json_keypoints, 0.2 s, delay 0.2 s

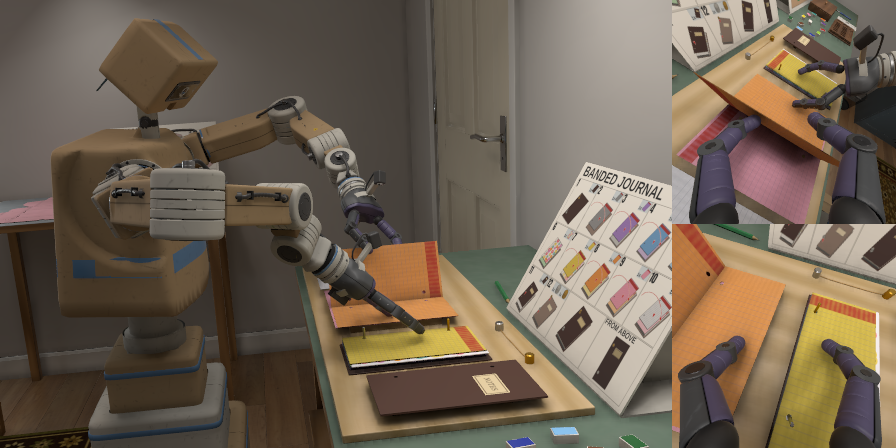R 464 -313 44, 70 17 -69, 28 -96 5, 91, tips 0 -54 146, 0 53 147. L 463 -155 120, 20 -81 -56, -82 -44 35, 55, tips 0 36 146, 0 -35 146. Base. Camera 266 -1430 465, 9 97 -22, 99 -10 -6
{"right": {"points": [379.3, -333.4, 127.0, 448.2, -260.0, 41.4, 478.9, -366.1, 46.5], "thumb": [0.0, -54.1, 145.5], "index": [0.0, 53.1, 146.8]}, "left": {"points": [438.8, -58.0, 186.8, 431.7, -171.5, 133.3, 493.4, -138.3, 107.1], "thumb": [0.0, 36.1, 145.8], "index": [0.0, -35.3, 146.2]}, "base": [0.0, 0.0, 0.000]}

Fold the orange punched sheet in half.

{"right": {"points": [379.3, -333.4, 125.8, 447.8, -260.1, 39.5, 478.8, -366.8, 45.2], "thumb": [0.0, -54.3, 146.5], "index": [0.0, 52.9, 146.8]}, "left": {"points": [410.6, -114.2, 168.0, 398.0, -231.4, 124.4, 461.3, -204.1, 96.3], "thumb": [0.0, 35.9, 145.8], "index": [0.0, -35.1, 146.1]}, "base": [0.2, 0.2, 0.000]}
